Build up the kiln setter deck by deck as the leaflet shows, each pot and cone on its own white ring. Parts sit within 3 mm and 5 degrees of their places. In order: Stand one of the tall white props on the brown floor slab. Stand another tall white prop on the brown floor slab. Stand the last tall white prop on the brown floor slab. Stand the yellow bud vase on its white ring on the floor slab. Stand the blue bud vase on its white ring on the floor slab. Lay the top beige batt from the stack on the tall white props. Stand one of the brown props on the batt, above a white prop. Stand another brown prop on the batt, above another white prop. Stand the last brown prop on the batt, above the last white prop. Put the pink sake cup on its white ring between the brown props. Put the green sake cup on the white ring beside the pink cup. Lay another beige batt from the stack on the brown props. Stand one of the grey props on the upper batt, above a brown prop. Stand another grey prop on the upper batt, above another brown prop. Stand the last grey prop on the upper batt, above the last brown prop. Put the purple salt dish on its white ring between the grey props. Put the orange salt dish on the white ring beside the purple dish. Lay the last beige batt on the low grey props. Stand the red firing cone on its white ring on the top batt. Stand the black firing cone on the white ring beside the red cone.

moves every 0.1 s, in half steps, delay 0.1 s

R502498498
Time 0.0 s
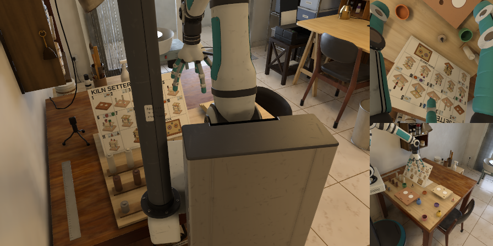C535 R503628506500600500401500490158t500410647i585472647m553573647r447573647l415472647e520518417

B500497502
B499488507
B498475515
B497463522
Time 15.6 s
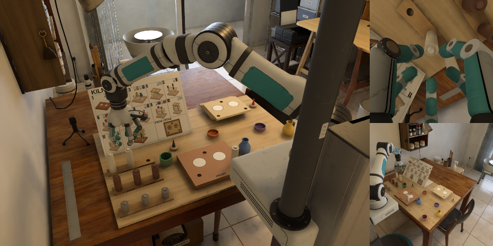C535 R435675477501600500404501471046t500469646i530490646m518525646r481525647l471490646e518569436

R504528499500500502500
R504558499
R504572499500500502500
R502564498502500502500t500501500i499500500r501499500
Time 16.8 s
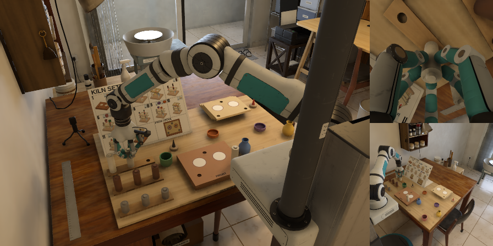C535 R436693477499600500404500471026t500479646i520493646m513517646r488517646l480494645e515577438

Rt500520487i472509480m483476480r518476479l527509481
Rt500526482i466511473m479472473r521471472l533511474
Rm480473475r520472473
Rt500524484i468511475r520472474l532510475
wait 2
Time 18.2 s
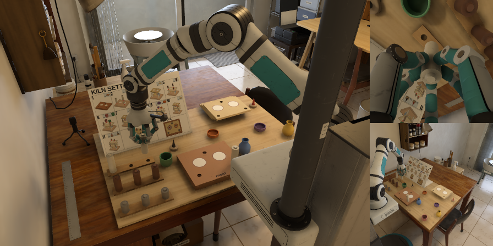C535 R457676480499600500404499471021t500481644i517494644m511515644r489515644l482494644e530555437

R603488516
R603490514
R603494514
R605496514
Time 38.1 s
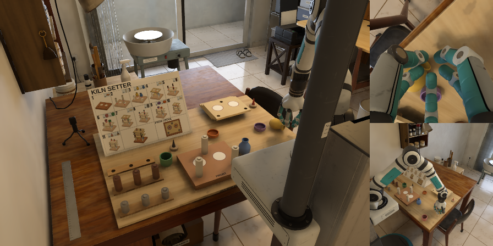C535 R613696526500600500404500471030t500476646i522493646m513518646r486518646l478493646e600553465

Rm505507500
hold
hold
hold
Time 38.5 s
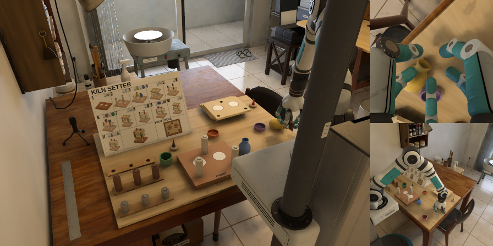C535 R613696526500600500404500471049t500467646i531490646m519526646r480526647l469490646e600553465

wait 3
R500496498
R500476498
R500452498
R500436498
R500432498
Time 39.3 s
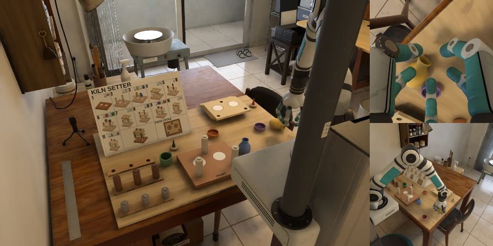C535 R613690526500600500404500471050t500467646i531490646m519526646r480526647l469490646e599548460

R500440500
R500454500
R500474498
hold
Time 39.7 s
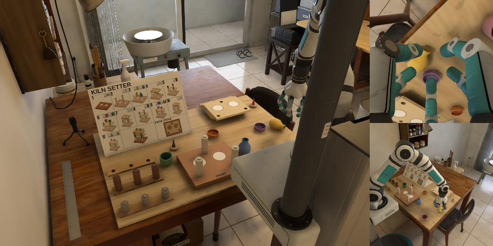C535 R613679526500600500404500471050t500467646i531490646m519526646r480526647l469490646e598544455

hold
hold
R495512505506498503500t500496500i504499500m503503500r498503500l496499500
R492526513511494508500t500493500i507497500m505506500r496506500l493498500
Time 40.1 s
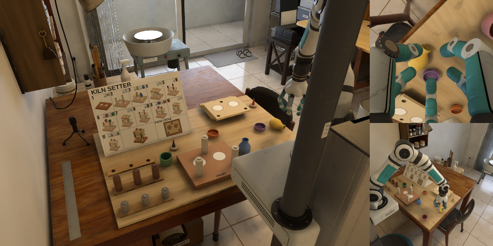C535 R613679526499600501404499471051t500466646i532490646m520527646r480527647l468490646e598544455

R492536513514490511500t500490500i510497500m506509500r494509500l490497500
R494536509516490513500t500489500i511496500m507509500r493510500l489496500
R495538505518490513500t500489500i511496500m507510500r493510500l489496500
R495538505518492513500t500489500i511496500m507509500r493509500l489496500
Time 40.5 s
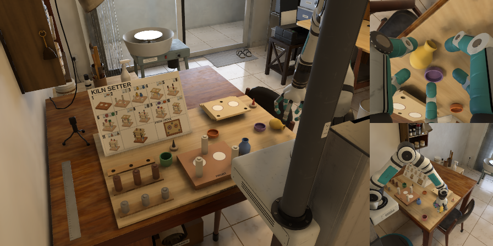C535 R611688529490599512407495463077t500453647i544486646m527537646r473538647l456486646e601547459

R497534506514494511500t500489500i511496500m507510500r493509500l489496500
R497528504511494508500t500490500i510497500m506509500r494508500l490497500
R498516500508496503500m504506500
hold
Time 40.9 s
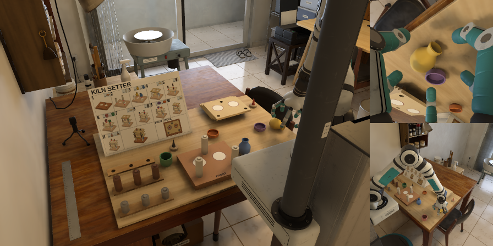C535 R610694531483597519409493459102t500441647i555482646m535548646r466547647l445482646e604550461

hold
hold
R493520503500504502500
R488540508500508502500
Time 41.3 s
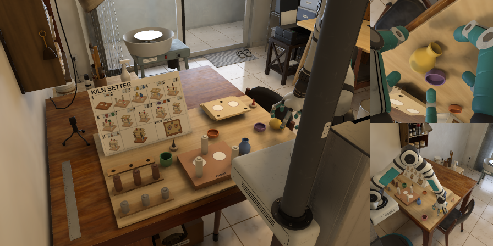C535 R609695531483597520409492460104t500440646i557482646m535548646r465548647l444482646e604551462

R488544508500506502500
R491536507
R495526503
R498520502
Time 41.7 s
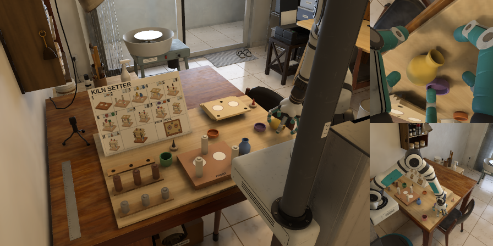C535 R607704533483597520408491462104t500440646i557482646m535548646r465548647l444482646e604557468

hold
R498502498
hold
Rt500502500i498501500m499498500r501499500l502501500
Rt500505500i495502500m497496500r503496500l505502500
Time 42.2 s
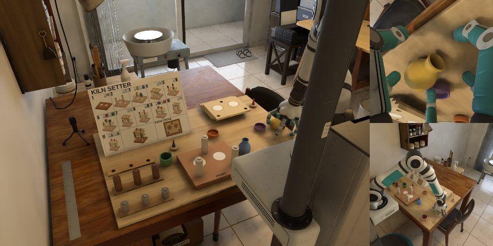C535 R607705533483597520408491462103t500440646i556482646m535548646r465548647l444482646e604558468

Rt500509500i492503500m495493500r505493500l508503500
Rt500510500i490503500m494491500r507491500l510503500
Rt500511500i489503500m493491500r507491500l511503500
Rt500511500i489503500m493491500l507502500
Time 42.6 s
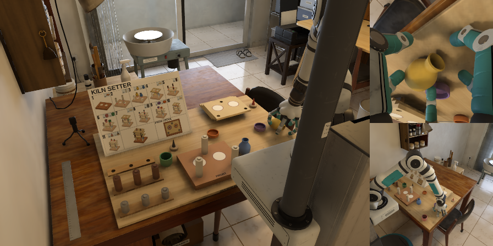C535 R607705533483596520408491462082t500452647i546485647m529539647r471541647l453484646e604558468

Rt500511500i489504500m493491500r499501500l498500500
Rt500511500i489504500m493490500
Rt500511500i489504500m493490500
Rt500511500i489504500m493490500
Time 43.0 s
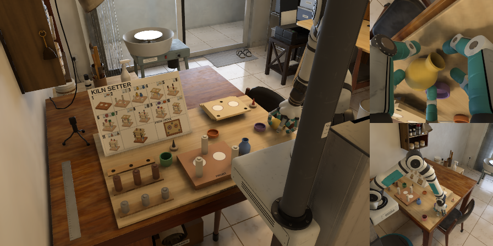C535 R607705533483596520408491462064t500466647i533489647m521528647r470542647l451484646e604558468

Rt500511500i489504500m493491500
Rt500511500i488504500m493491500
Rt500511500i489503500m493491500
Rt500504497i492502495m495493495r507490498l511504498
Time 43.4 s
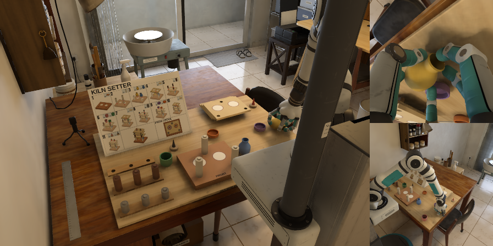C535 R607705533483596520408491462047t500480647i520494647m513518647r470542647l451484646e604558468

Rt500512491i482506486m488484486r516476492l527509493
Rt500521483i472509475m482474474r524466483l539513484
Rt500520486i473509478m484476479r519470486l534513486
Rt500522484i470509476m487474478r513471487l532518485
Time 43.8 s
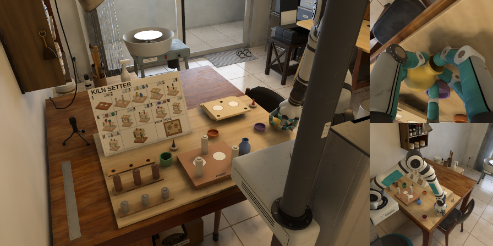C535 R607705533483596520408491462028t500482643i515496642m505517642r489528641l464480644e604558468

Ri473507479m492470478r499482495l527522486
Rt501521485i472506478m494468477r491489500l527524485
Rt501521485m495467477r490489500l526525485
Rt501521485i472505478m496466477r488488500
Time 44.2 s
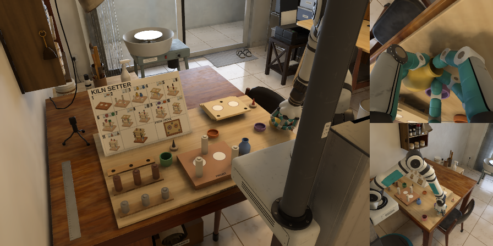C535 R607705533483596520408491462025t500483643i515496642m505518642r493524639l464480644e604558468

Rt501521484m497465476r487488500l526526485
Rt501521484m498464476r485488500
Rt501522484i471505477m500464477r484488501l526526485
Rt502522484m501463477r482487501l526527485
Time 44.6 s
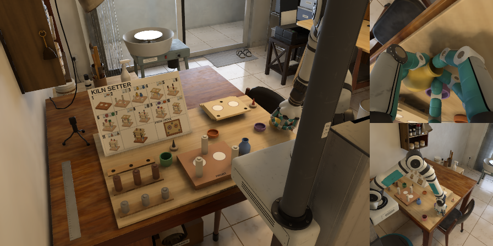C535 R607705533483596520408491463024t500482643i515496642m506517642r494524639l464480644e604558468

Rt502522483i470505476m501463476r481487501l526527484
Rt502522483m501463475r479486500
Rt502522483r478486500l526527484
Rt503522483r477486500
Rt503523483r476485500l526528483
Rt503523483
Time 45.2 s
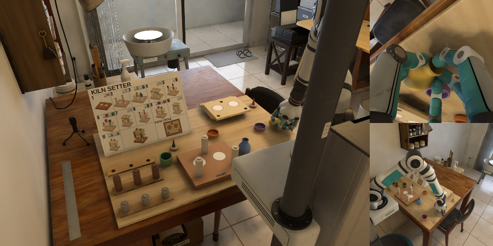C535 R607705533483596520408492463025t500482643i515495642m507517643r494524640l463481644e604558468

Rt503522483i470505475r476484500
R500498498t503522483l526529483
R500488498498500498500t504522483r476483499
R498476498497498495500t504522484
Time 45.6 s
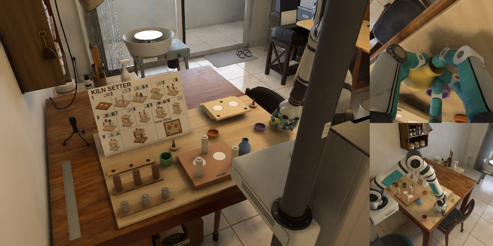C535 R607704533483597520408492463025t500482643i515495642m508516643r495525640l463483644e604557468

R498468498495494491500t504521485i469506475m499463475
R499470496493492485500t504521485
R497476493491490482500t504522484l527526483
R497478491491490482500t505522484
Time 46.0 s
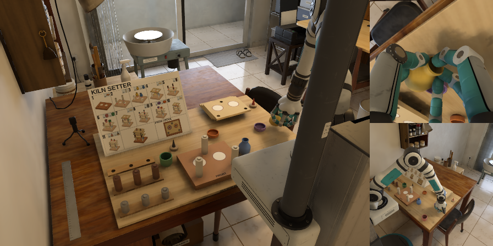C535 R607699532492599514409499458025t500482643i515495642m508516643r495525640l463483644e600554466

R498480489489490482500t505522484i469505474
R500482490489490482500t505521484l527526482
R500484490491490482500t505521484
R498484487491490482500t505522484m499464475
